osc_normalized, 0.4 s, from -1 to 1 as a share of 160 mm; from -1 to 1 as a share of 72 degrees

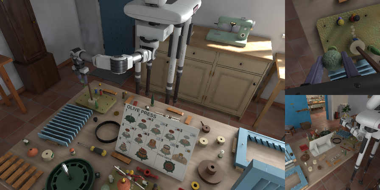R 543 -382 172, -1 0 -100, 1 100 0, 40. Base. Camera 1342 485 972, -69 -33 -64, -45 89 2

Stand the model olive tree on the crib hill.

[0.000, 0.000, 0.000, 0.000, 0.000, 0.000, 0.35, 0.359, -0.036, -0.001]
